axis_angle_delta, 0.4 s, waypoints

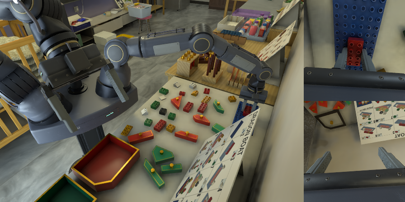R 492 -55 437, 63 12 -77, -19 98 0, 110. L 449 668 25, 1 0 -100, -90 -44 -1, 30. Base. Camera 798 -127 692, -65 42 -63, 57 82 -3

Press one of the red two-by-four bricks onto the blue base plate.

right position: 0.2 0.4 0.0; rotation: -0.83 0.55 0.03 0.2
left position: 0.0 0.0 0.0; rotation: -0.74 0.67 0.00 0.6; gripper: 4.4
base: 0.0 0.0 0.0
